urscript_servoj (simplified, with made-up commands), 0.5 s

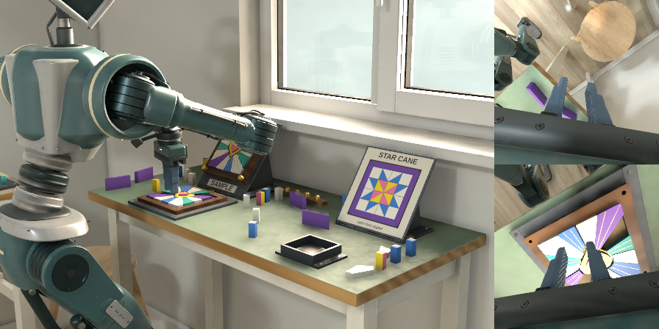R joints 68 20 -87 121 -111 96 114, 297 -16 57, 1 1 -100, 24 97 1, 29. L joints 87 99 -84 130 -87 92 -22, 290 398 154, 0 -1 -100, 80 60 -1, 28. Torso joints 352. Base. Camera -763 -1481 572, 65 72 -25, 74 -68 -2
right: servoj([1.1921, 0.3449, -1.5195, 2.1204, -1.9329, 1.6816, 1.9912])
right: rq_move(188)
left: servoj([1.5242, 1.7213, -1.4685, 2.2665, -1.5215, 1.6063, -0.3753])
left: rq_move(191)
set_torso([0.352])
set_base([0.000, 0.000, 0.0000])

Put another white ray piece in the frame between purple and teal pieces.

right: servoj([1.1927, 0.8271, -1.4768, 2.3644, -1.8918, 1.6172, 1.7362])
right: rq_move(165)
left: servoj([1.5234, 1.7217, -1.4695, 2.2671, -1.5229, 1.6047, -0.3751])
set_base([0.000, 0.000, 0.0001])
